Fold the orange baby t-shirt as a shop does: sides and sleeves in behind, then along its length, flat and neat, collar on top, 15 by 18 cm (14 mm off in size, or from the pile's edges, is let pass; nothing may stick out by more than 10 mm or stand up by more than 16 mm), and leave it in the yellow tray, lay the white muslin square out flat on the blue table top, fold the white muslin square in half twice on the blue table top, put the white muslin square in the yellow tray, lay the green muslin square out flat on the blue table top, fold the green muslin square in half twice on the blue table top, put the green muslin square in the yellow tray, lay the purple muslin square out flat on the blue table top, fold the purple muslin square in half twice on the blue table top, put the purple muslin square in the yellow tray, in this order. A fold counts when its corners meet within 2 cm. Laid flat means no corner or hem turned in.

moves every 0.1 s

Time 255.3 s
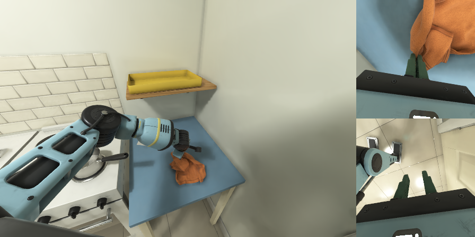C534 R572729231500600500598500519032e604617191 L506641369504591542451539422003e443554319 E509534

L498509508502510504500
L498509507502510504500
L498509506502510504500
L498509506501509504500e499512499
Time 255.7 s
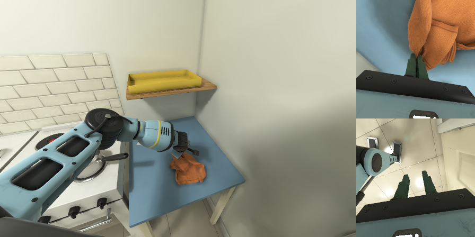C534 R572729231500600500598500519032e604617191 L505646372505589544437537432003e444556319 E509534

L498509506501509503500e498512499
L498508506501509503500e500508499
L499507505501509503500e501505500
L499508504501508503500
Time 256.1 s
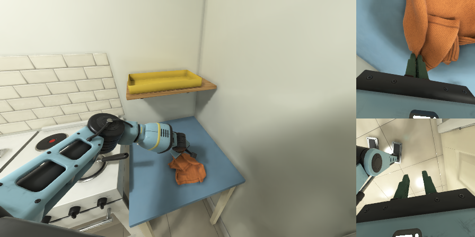C534 R572729231500600500598500519032e604617191 L505649375506589545428535440003e444560319 E509534

L499508504501508503500
L499506504500508503500
L498507503500507503500
L499507503500507502500
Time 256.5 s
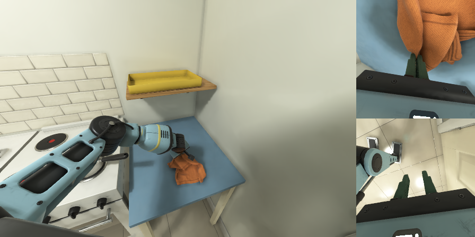C534 R572729231500600500598500519032e604617191 L504652376507589544420532449003e445562318 E509534

L499507503500507502500
L499506502500506502500
L499505502500506502500
L499505502500506502500
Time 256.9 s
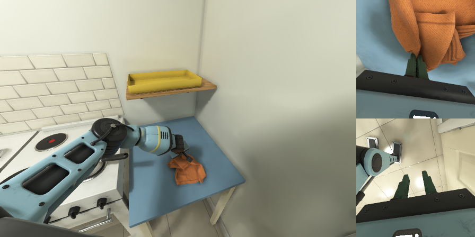C534 R572729231500600500598500519032e604617191 L504655377509590544414529458003e445564318 E509534

L499505502500505502500
L500505501500504502500
L500504501500504502500e499508498
L499504501500504502500e497509498
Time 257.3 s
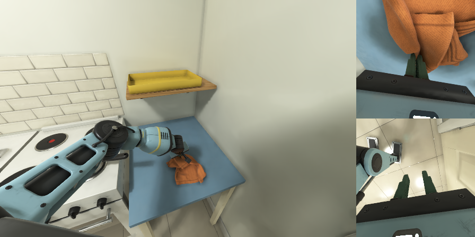C534 R572729231500600500598500519032e604617191 L504657378509590543410526464003e445566318 E509534

L499503501500503501500
hold
hold
hold
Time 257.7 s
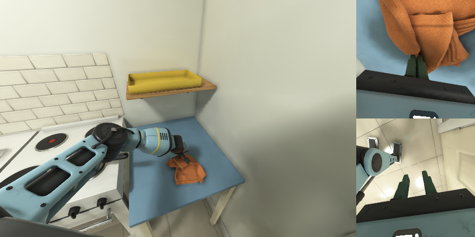C534 R572729231500600500598500519032e604617191 L503657378510590542409525466003e445568317 E509534

Re496501496
Re488502488
Re482503483
R499500499e478504482
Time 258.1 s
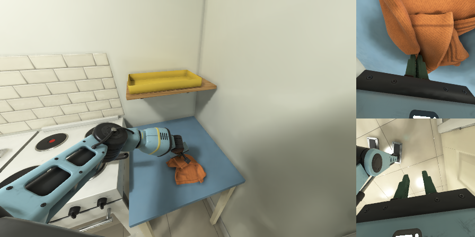C534 R572729231500600500598500519032e600618187 L503657378510590542409526466003e445568317 E509534

Re476504482
Re475504484
Re474503485
Re473503487
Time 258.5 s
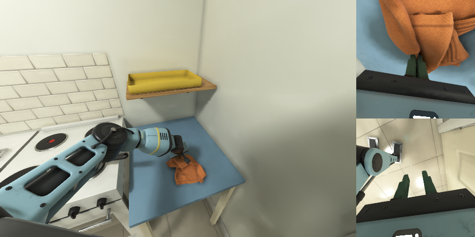C534 R572729231500600500598500519032e590619180 L503657378510590543409525466003e445568317 E509534

R500500499e471503488
Re471503490
hold
hold
